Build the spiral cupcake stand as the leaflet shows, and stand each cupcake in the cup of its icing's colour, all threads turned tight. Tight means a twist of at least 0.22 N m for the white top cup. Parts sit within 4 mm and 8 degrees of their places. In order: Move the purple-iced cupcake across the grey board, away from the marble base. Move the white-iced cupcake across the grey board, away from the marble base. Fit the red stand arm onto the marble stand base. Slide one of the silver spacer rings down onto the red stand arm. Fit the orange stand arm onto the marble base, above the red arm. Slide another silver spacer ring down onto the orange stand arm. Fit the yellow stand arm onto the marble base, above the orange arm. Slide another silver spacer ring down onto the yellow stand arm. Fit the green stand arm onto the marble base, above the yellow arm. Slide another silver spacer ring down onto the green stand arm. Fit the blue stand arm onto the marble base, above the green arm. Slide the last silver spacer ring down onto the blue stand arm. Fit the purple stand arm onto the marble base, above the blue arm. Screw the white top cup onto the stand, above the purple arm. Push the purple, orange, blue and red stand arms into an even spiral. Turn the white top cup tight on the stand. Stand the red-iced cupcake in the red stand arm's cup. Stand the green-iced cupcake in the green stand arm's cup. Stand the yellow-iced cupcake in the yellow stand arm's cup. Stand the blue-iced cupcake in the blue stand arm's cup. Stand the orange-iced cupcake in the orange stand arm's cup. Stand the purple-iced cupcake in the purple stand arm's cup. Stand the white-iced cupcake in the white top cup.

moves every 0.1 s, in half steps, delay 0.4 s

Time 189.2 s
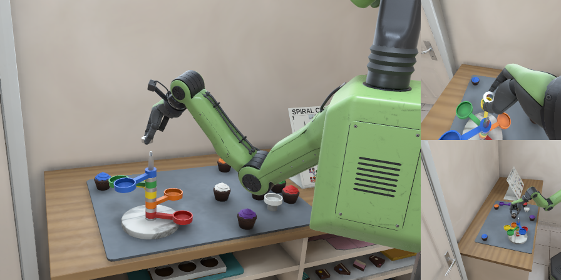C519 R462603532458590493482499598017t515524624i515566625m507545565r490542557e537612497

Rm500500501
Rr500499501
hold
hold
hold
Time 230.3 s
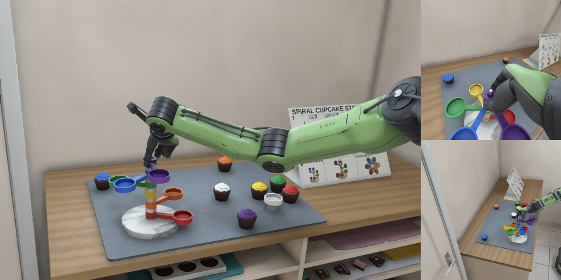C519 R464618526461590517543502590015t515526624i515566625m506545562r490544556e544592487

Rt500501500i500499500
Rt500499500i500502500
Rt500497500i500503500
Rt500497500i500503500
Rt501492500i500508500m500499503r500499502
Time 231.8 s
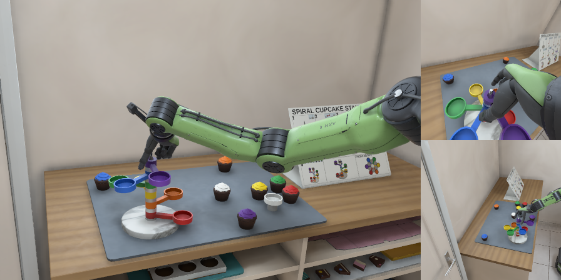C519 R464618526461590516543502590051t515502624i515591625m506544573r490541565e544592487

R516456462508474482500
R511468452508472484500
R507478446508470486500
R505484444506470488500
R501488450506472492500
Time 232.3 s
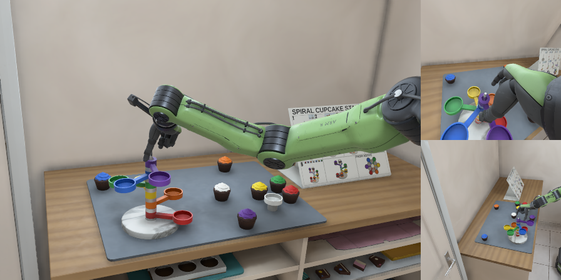C519 R468607521469594516528493596051t515502624i515591625m506543574r490540566e545590489

R500492460504478496500
R498496474502486498500
R498498488
hold
hold
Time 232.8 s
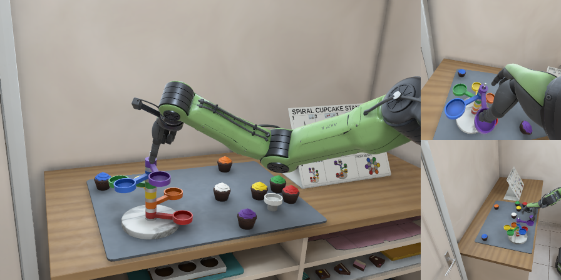C519 R469603507474595515502485599051t515502624i515591625m506543574r490540566e547593489

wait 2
B500500497
B501500489
B502500476
R502500502 B502500463
B503500451
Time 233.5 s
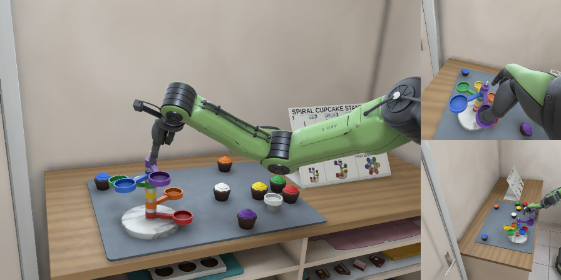C519 R469603506474595514499485599051t515502624i515591625m506543574r490540566e547594489

R502498504 B503500442
B504500434
B504500429
R502500500500500500500 B505500425
B505500424
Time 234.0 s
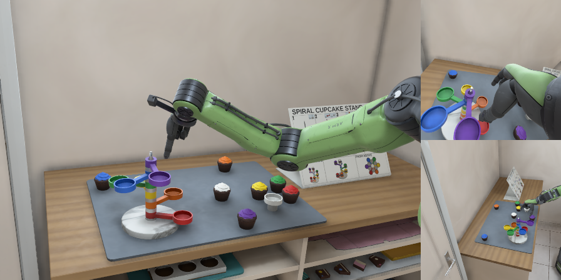C519 R483603525476595518512485598051t515502624i515591625m506543574r490540566e560594499

B505500424
B504500427
B504500432
B504500439
R499498498 B503500448
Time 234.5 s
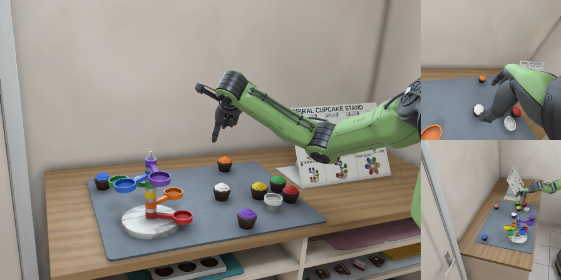C519 R521603558482595524538485591051t515502624i515591625m506543574r490540566e589594513

B502500459
R499500498 B502500471
B502500483
R496500498
hold
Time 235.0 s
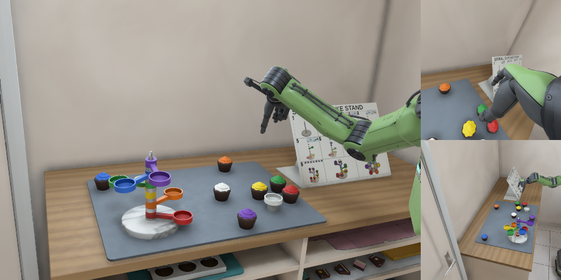C519 R558603578487595527558485580051t515502624i515591625m506543574r490540566e612594517

hold
hold
hold
hold
hold
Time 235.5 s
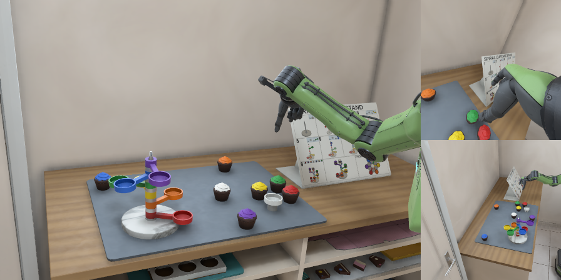C519 R565603580488595527562485577051t515502624i515591625m506543574r490540566e615594517

R495522491496496495500
R493548482491492492500
R490570472487488490500
R488584466484484487500
R485590463484482487500
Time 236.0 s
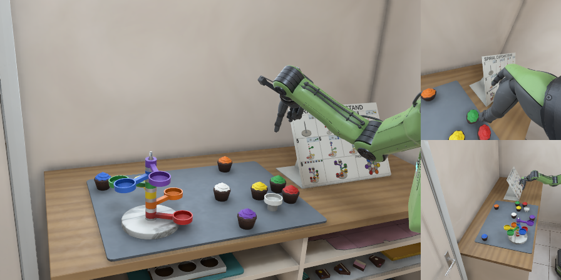C519 R565605579489596526560485578051t515502624i515591625m506543574r490540566e615594517

R485592460487480490500
R486592457486480493500
R484590456486480493500
R487588456488480495500
R488584458489480496500
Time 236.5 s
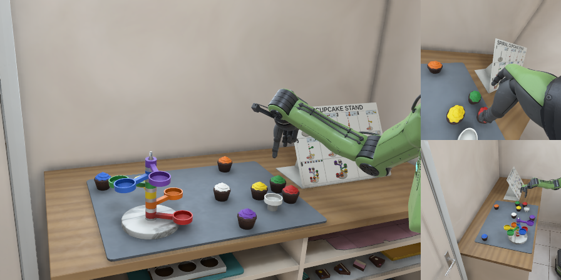C519 R562630569497599511545491589051t515502624i515591625m506543574r490540566e616604510

R489568465490484498500
R491548474494490499500
R496524485497494500500
R498508494
hold
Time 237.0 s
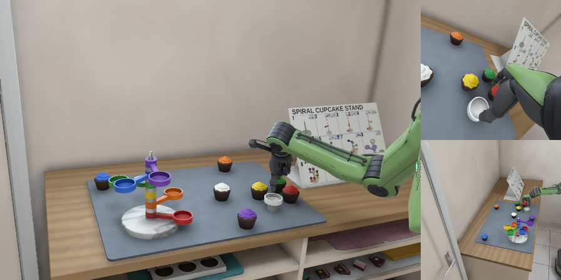C519 R559650558500600501530499595051t515502624i515591625m506543574r490540566e618614501

hold
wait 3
R500514500500496500500t500505500i500495500
R500528500501490502500
R500530500500490500500i500495500
R500522500500492500500t500504500i500495500
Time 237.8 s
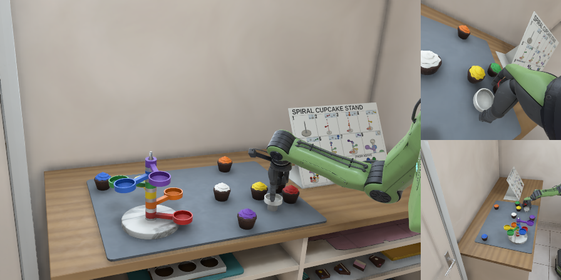C519 R559653556500600500527500596051t515502624i515591625m506543574r490540566e618615500

R499514498t500504500i500495500
R499508498500498500500t500504500i500495500
Rt500504500i500495500
Rt500504500i500495500
Rt500499500i500499500
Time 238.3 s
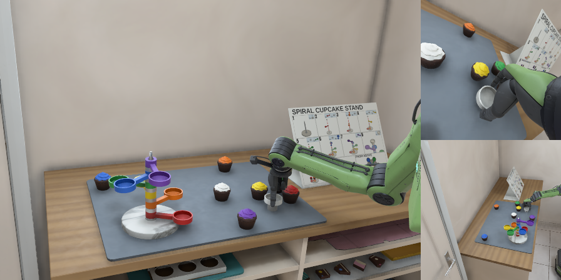C519 R559659557500600500521500598042t515508624i515584625m506543574r490540566e620616498

Rt501505500i501494500m500500499r500500499
Rt501511499i501489499m500500497r500500497
Rt501515498i502486498
R499498498500498500500i501487498m500500497r500500497
R487484490500494500500t500516499i501485498m500500497r500500497
R472468479500490500500m500500497
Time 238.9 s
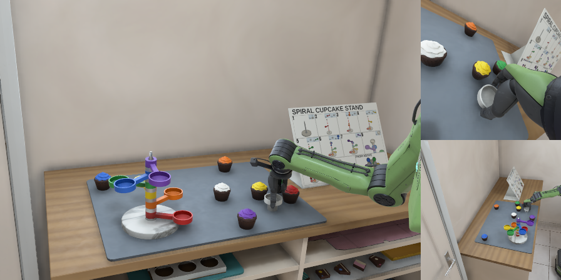C519 R559659557500600500520500598036t515511624i515579626m506543573r490540565e620616498

R456450469498484501500m500500497r500500497
R445440465497478500500t501516498m500500497r500501497
R437436464497474500500
R434438464496474501500i502485498m500500497r500501497
R432438465497474503500
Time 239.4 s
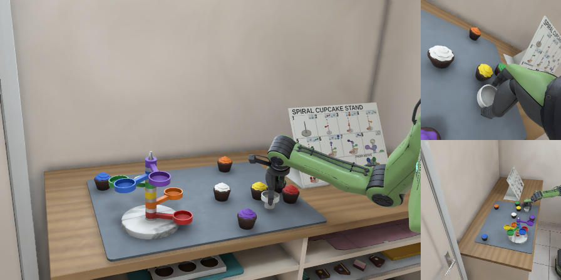C519 R553653552500600499512501599034t515512625i515579625m506543568r490540561e617617497

R429440468497472503500
R428442469497470503500t501515498m500501498r500501499
R425444469498470504500
R425446471498470504500
R429450473500472503500
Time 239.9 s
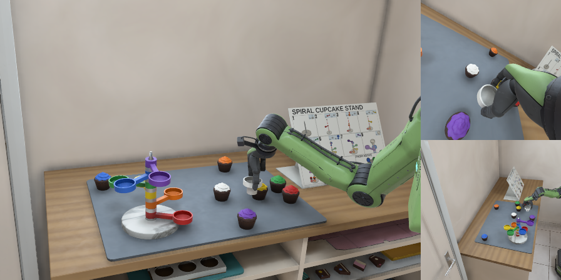C519 R535636543499600496487504599034t515512624i515579625m506544564r490542557e603616496

R443462477501476504500
R459474482501482504500
R478486489501490502500
R492494496
hold
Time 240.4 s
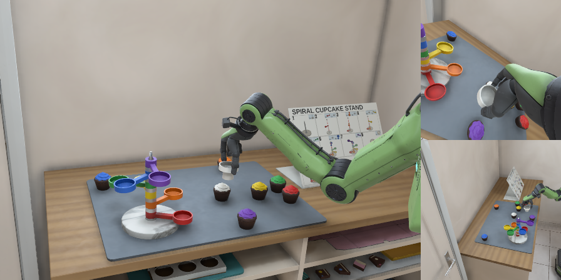C519 R517623536497600495462504592035t515512624i515579625m506545563r490543556e586612493

hold
B500500499
B503500489
B507500475
B509500465
R500502503 B508500470
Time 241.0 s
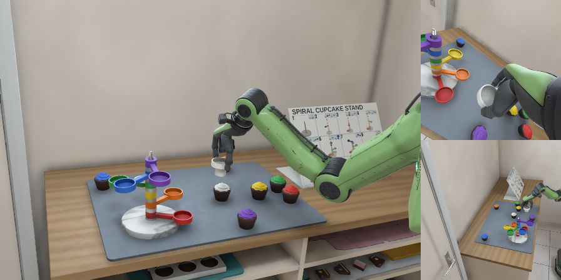C519 R514621535497600495458503591035t515512624i515579625m506545563r490543556e584612492

hold
R500498497
hold
hold
hold
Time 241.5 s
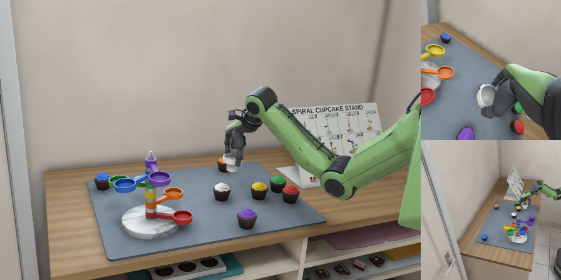C519 R523621546497600495466503594035t515512624i515579625m506545563r490543556e590612496

hold
hold
hold
R479482498499494499500
R456466501497488500500
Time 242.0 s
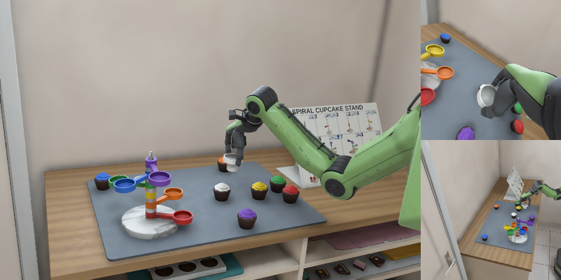C519 R523621545496600496466503594035t515512624i515579625m506545563r490543556e589612496

R432454499497482500500
R417448495496476499500
R408446489496472499500
R405450483497470500500
R404456479500468500500t502515499r500501500
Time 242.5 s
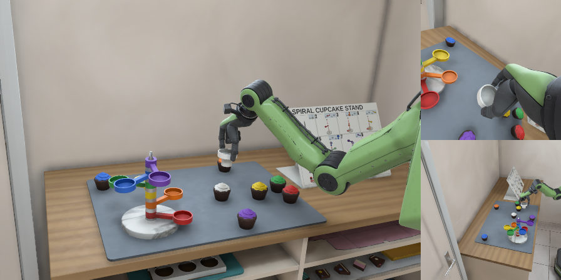C519 R514615545497600494458505591035t515512624i515579625m506545563r490543556e580606496

R403462472501468501500
R403470464503466503500
R404478457506466503500
R410486451508466503500
R419492448510466504500
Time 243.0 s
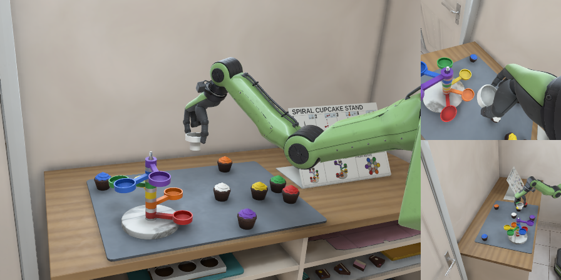C519 R489602540501600491434507575035t516512625i515579625m506545563r490543556e560588493

R435496454510472504500
R455498466507480504500
R478500483
hold
R500500500500500500500
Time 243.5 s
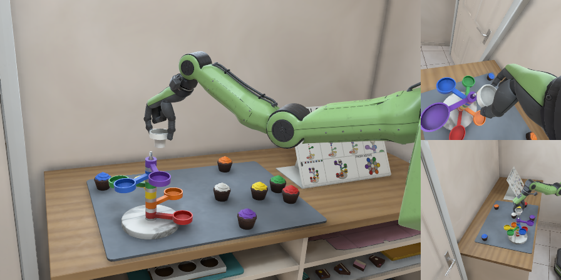C519 R465599527500600499414501550035t516512625i515579625m506545563r490543556e549575486

hold
hold
hold
hold
hold
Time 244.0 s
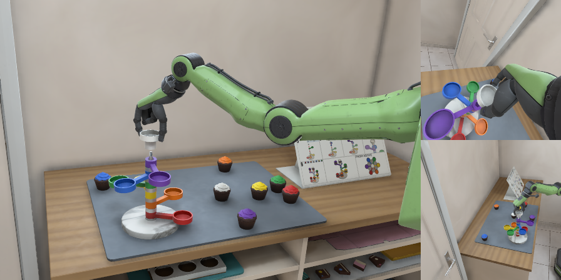C519 R464599526500600500412500548035t516512625i515579625m506545563r490543556e548573485

R500512500
R500522500
R500528500
R500526500
R500522500
R500516500
R501510499
